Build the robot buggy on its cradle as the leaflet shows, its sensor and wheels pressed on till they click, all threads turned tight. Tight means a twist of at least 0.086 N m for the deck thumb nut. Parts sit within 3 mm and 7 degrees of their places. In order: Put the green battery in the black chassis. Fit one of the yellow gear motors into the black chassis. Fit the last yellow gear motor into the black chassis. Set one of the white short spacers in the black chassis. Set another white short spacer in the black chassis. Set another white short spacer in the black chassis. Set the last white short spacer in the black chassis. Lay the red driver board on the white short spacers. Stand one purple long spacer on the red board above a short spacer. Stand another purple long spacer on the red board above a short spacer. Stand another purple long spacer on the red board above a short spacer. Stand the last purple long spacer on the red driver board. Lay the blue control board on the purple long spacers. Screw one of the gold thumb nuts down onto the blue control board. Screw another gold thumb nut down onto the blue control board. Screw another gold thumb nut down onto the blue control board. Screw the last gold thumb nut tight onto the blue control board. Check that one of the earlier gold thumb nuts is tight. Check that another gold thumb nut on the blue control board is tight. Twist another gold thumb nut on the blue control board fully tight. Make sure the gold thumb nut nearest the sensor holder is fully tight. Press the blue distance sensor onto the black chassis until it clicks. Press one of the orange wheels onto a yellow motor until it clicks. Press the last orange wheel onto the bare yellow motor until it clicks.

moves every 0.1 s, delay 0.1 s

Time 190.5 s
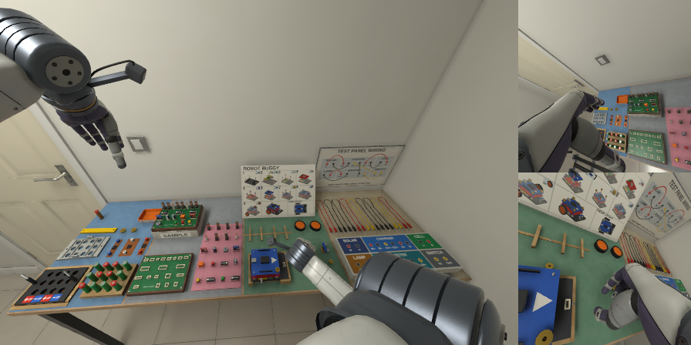C535 R545678348500600499538500593014t515526624i515567625m507544574r490540566l478539559e595628263 L418551339500600500562500421096t515512623i521394624m504394625r487393622l472396602e396534251

R544517523501483500500e540466510
R542518522501484500500
R531517516501487500500
R519515510501491500500
R508510504500495500500
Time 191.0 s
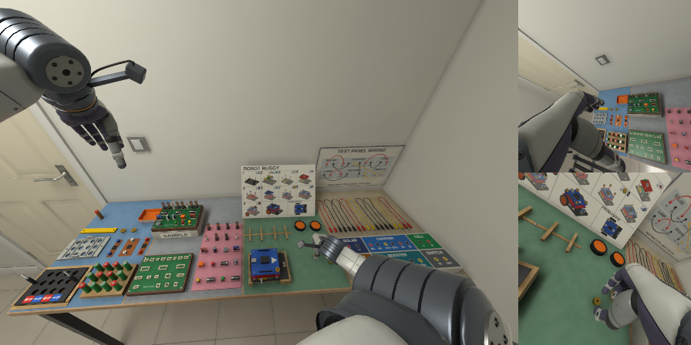C535 R565687358500600500511500599014t515526624i515567625m507544574r490540566l478539559e609614268 L418551339500600500562500421096t515512623i521394624m504394625r487393622l472396602e395534251

hold
R500500500
hold
hold
R499506501
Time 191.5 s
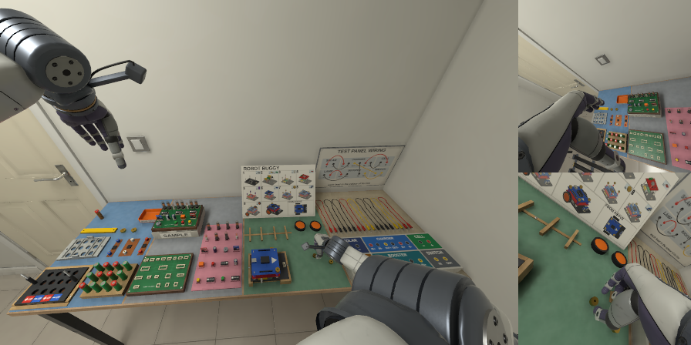C535 R566688359500600500508500600014t515526624i515567625m507544574r490540566l478539559e609614269 L418551339500600500562500421096t515512623i521394624m504394625r487393622l472396602e396534251

R498512501
R498515501
R499514500t500504500i500496500
R500510501
R500505500i501496500
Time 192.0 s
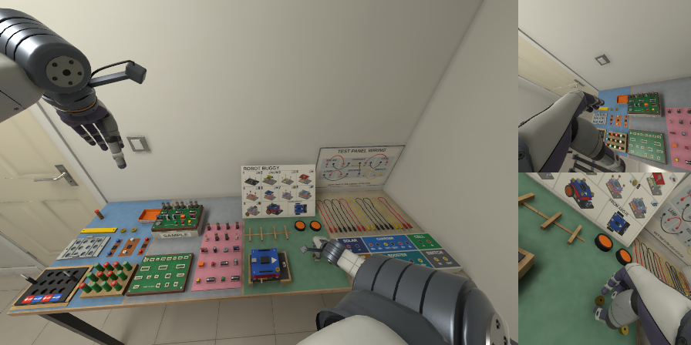C535 R566694359500600500508500600010t515529624i515565625m507544574r490540566l478539559e606617269 L418551339500600500562500421096t515512623i521394624m504394625r487393622l472396602e396534251

R500502500t500503500i501496500
Rt499503500i500496500
R500500500t500503500i500496500
Rt500499500i500499500
Rt501503499i501496499m500500499r500500499
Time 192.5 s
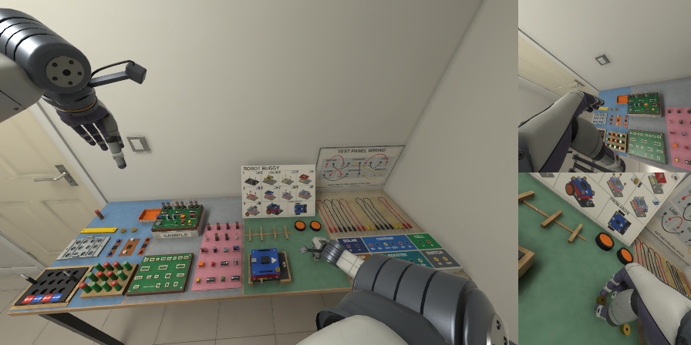C535 R566695360500600500508500600006t515531624i516561626m507544574r490540566l478539559e606617269 L418551339500600500562500421096t515512623i521394624m504394625r487393622l472396602e396534251

Rt501505498i501495498m500500497r500500497l501500497
Rt501507498i501495498
R499496500500499500500m500500497r500500497
R496489500500497500500t500505499m500500497r500500497l500500498
R487482499500493500500i500495499m500500497
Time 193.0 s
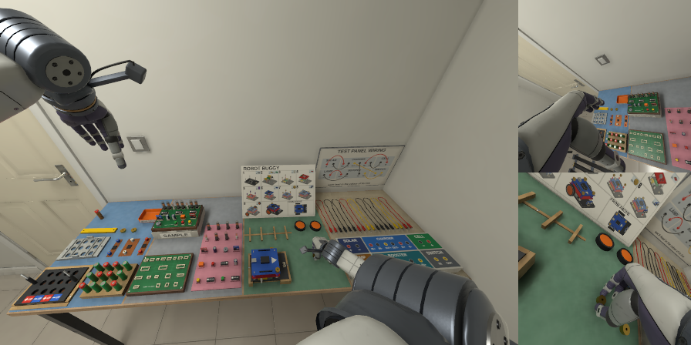C535 R565693359500600500507500600005t515532624i516560625m507544570r490540562l479539556e607616270 L418551339500600500562500421096t515512623i521394624m504394625r487393622l472396602e396534251

R473479498500488500500m500500497r500501498l500501498e510488512
R461479497501484500500e508489518
R455479497501482500500e505491522
R453479497500481500500t501505499r499501499l500501499
R453479497500481501500
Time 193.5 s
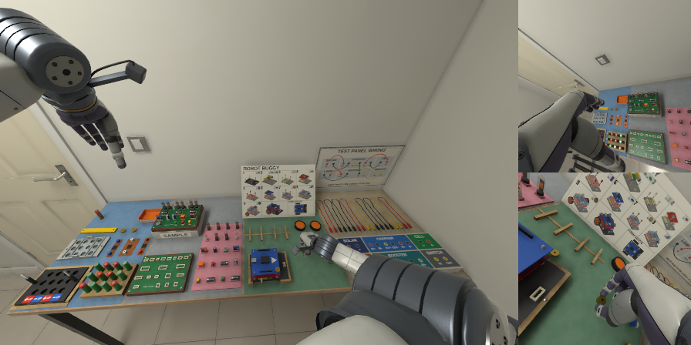C535 R546682358500600501480499598005t515532624i516560625m507544567r490541560l479540554e610611279 L418551339500600500562500421096t515512623i521394624m504394625r487393622l472396602e396534251

R454480496500481501500
R454480496500481501500
R453479497500481500500
R453479497500481500500
R453479497500481501500
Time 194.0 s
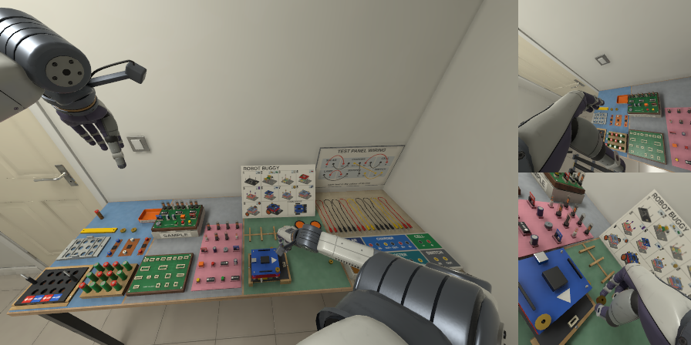C535 R522672356500600501448499586005t515532624i516560625m507544567r490542559l478541554e607609294 L418551339500600500562500421096t515512623i521394624m504394625r487393622l472396602e396534251

R454480497500481501500
R455482497500481501500
R457485497500481501500
R462495497500482501500
R470509498500483500500
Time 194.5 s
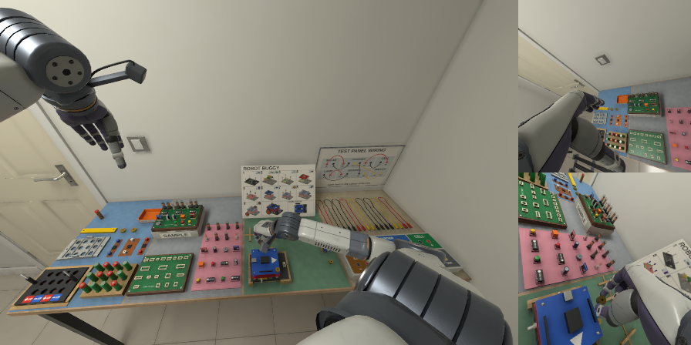C535 R500664354498600501423498564005t515532624i516560625m507544567r490542559l478541554e597610309 L418551339500600500562500421096t515512623i521394624m504394625r487393622l472396602e396534251

R481519499500485500500
R490522499500489501500
R497517500500494501500
hold
R500501500
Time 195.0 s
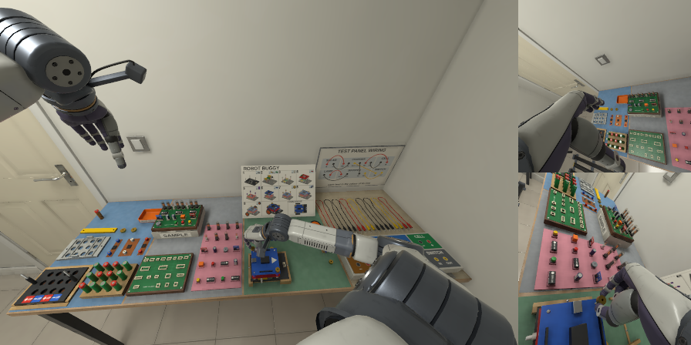C535 R494672353498600501413498550005t515532624i516560625m507544567r490542559l478541554e592612311 L418551339500600500562500421096t515512623i521394624m504394625r487393622l472396602e396534251

hold
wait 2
R501502500
R501503500
R501503500
R500503500
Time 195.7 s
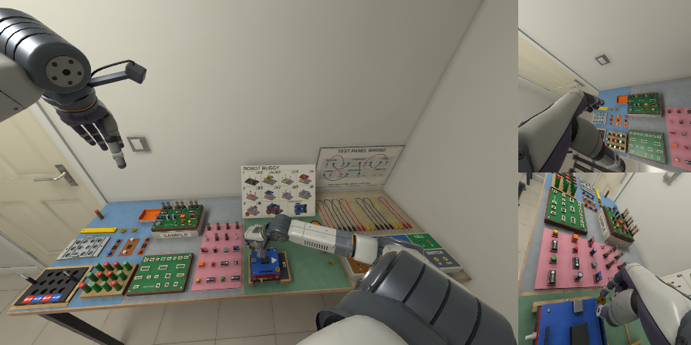C535 R495673353498600501413498550005t515532624i516560625m507544567r490542559l478541554e593613311 L418551339500600500562500421096t515512623i521394624m504394625r487393622l472396602e396534251

R500503500
R500503500
R500503500
R500503500
R500502500
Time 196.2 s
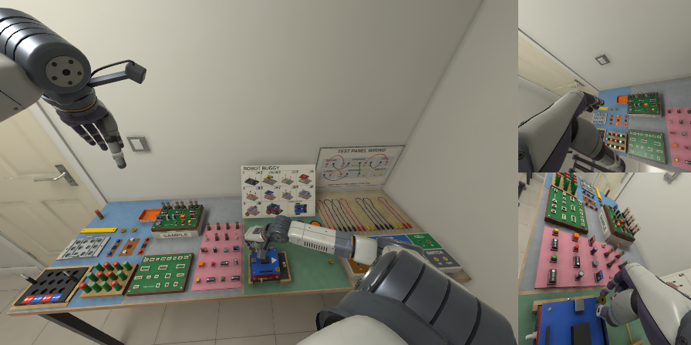C535 R495675353498600501413498550005t515532624i516560625m507544567r490542559l478541554e592613311 L418551339500600500562500421096t515512623i521394624m504394625r487393622l472396602e396534251

R500501500
hold
hold
R499500499499520500500t501509498i501492498m500500499r500500499
R499500500499541500500t502512496i502489496m500500498r500501498l500500499
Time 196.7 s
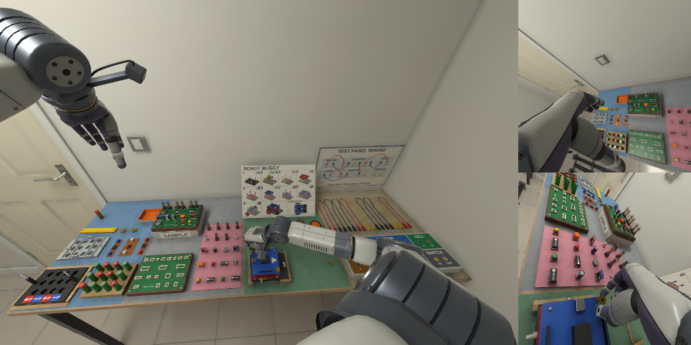C535 R495675353498600500418498558005t515532624i516560625m507544567r490542559l478541554e591616308 L418551339500600500562500421096t515512623i521394624m504394625r487393622l472396602e396534251

R500500499499552501500i502489496m500500497l500500498
R500500500500554500500t503513496i502488496r500501498
R500500500499554500500m500501498l500501499
R500500500499553500500t503512497
R500500500499553500500r500500499
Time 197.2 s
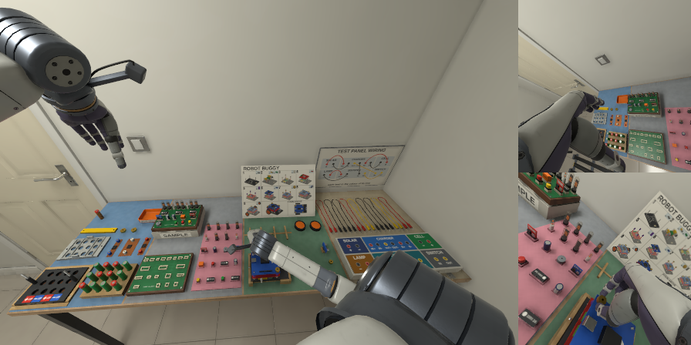C535 R495675353497600500496500600004t514533624i516559625m507545563r490543557l478542551e569638286 L418551339500600500562500421096t515512623i521394624m504394625r487393622l472396602e396534251

R499500499499554499500e437515491
R499500499499553499500e443506504
R499500500499551499500t502509497i501491497
R499500500499539498500t501503499i501497499
R499501499499522498500t500499500i500501500
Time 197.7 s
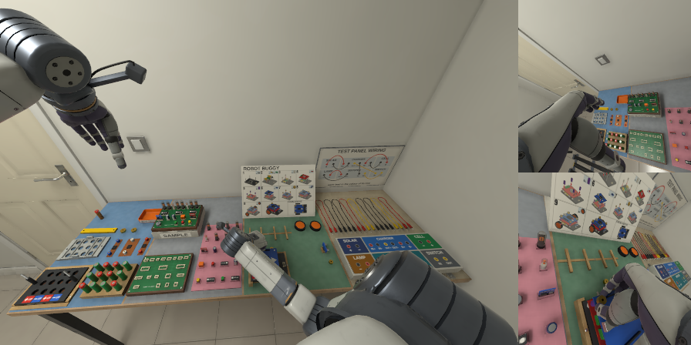C535 R495675353498600501574501567005t514533624i516560625m507545563r490543556l478542551e540642283 L418551339500600500562500421096t515512623i521394624m504394625r487393622l472396602e396534251

R500501500499489498500t500497500i500503500e512500504
R500501500499460499500t500496500
R501501500500444499500t500498500e568495507
R501500499500441500500i500501500
R501500500500440501500m500500502r500499502l500499501
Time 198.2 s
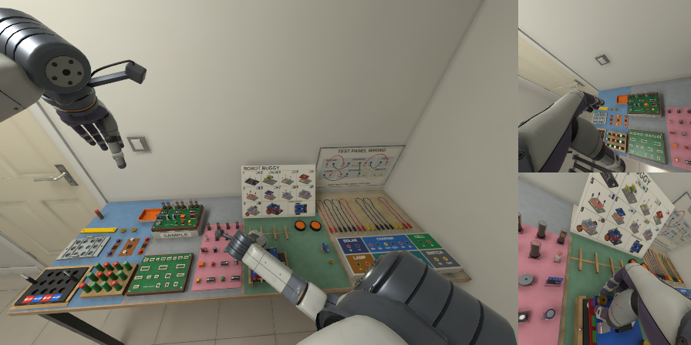C535 R495676353501600500521500598010t514530624i516563625m507545563r490543556l478542551e560640287 L418551339500600500562500421096t515512623i521394624m504394625r487393622l472396602e396534251

R499500500500441501500t501499500i500501500m500498504r500499504l501498503e569468527
R499499500500440501500m499499507l501498505
R500499499500441501500t501504500i500496500m499499509r500498508l501498507
R500499500499443501500t500504500
R500499501499448501500i500495500
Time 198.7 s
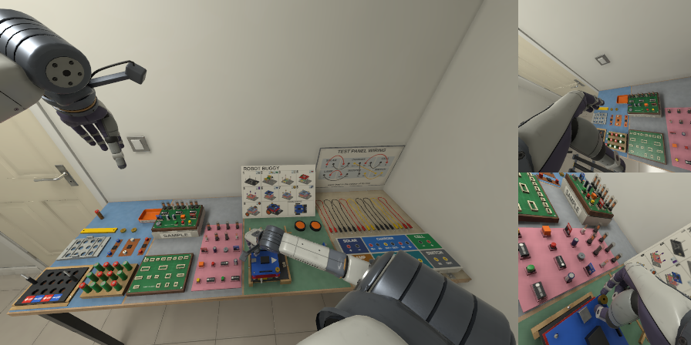C535 R494676353501600500427501568006t515532624i516563626m506543573r490540565l479539559e589620306 L418551339500600500562500421096t515512623i521394624m504394625r487393622l472396602e396534251

R501499502500476501500t500503501i499500500
R500499501500515501500t500501500i500497499
R499500498499542501500t500506498i501492497m500500499r500501499l500500499
R500500500500555501500t501510496i502487496m500500497r500500497l501500497
R501499501501559500500t501511496i502486495
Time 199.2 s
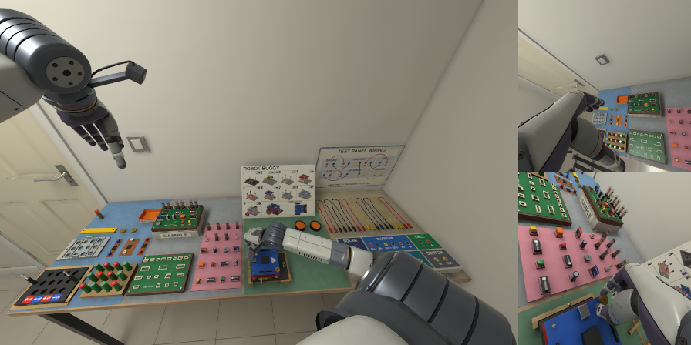C535 R494676353500600499445500584004t515533624i516561625m506544573r490540565l479539558e585625300 L418551339500600500562500421096t515512623i521394624m504394625r487393622l472396602e396534251

R501499501501560499500i502487496m500500497r500500497l501501497e442544461
R501499501500560499500m500500497r500500497l501501497
R501499501500560499500m500500497r500500497
R501499500500559499500m500500497r500500497l500500498e428516486
R501499499500559499500
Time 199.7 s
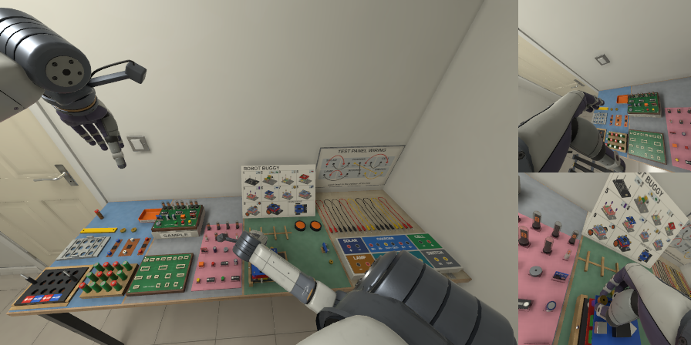C535 R495676353499600500545501589004t515533624i516560625m506544568r490540560l479540554e553642285 L418551339500600500562500421096t515512623i521394624m504394625r487393622l472396602e396534251

R500499499500542499500t500507498i501493498l500500499
R500499499500498499500t500501500i500499500m500500501r500500501l500500501
R501500499500460499500t500498500i500502500e548498504
R502500499500442500500t500497500i500502500l501500501
R501499499500439500500e574483516
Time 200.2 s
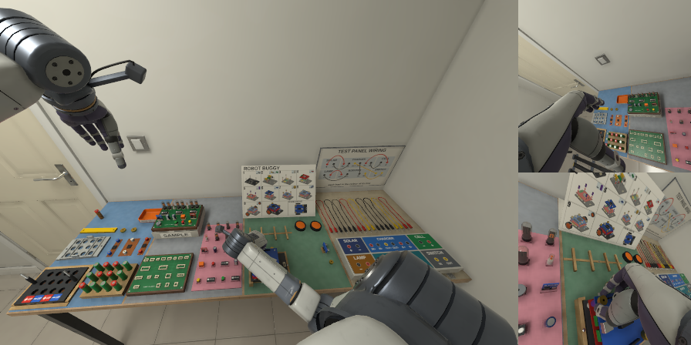C535 R495676353500600500537500593008t516530624i516562626m506544569r490540560l479540554e555641286 L418551339500600500562500421096t515512623i521394624m504394625r487393622l472396602e396534251

R499499499500439501500
R498500500500440501500i500502500m500500502r500500502l500500501
R498500499500439501500l500500502e562456539
R499499498500439501500t500504501i500495500m500500505r500500505l500499505
R500499498500443501500i500495500
